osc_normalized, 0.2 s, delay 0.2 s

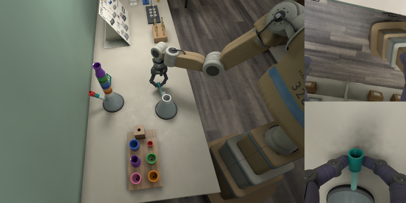R 380 -530 38, 8 12 -99, -100 3 -8, 16, tips 0 -16 145, 0 16 146. L 336 464 528, 0 0 -100, 0 -100 0, 126, tips 0 75 146, 0 -74 147. Base. Camera 594 71 888, -14 -51 -85, -94 34 -5

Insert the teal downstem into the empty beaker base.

[-0.001, -0.006, 0.123, -0.164, -0.117, 0.058, 0.98, 0.000, 0.000, 0.000, 0.000, 0.000, 0.000, 0.000, 0.002, -0.001, 0.000, 0.000, 0.000, -1.00, 0.000, 0.000, 0.000, 0.000, 0.000, 0.000, 0.000, 0.000, 0.000]
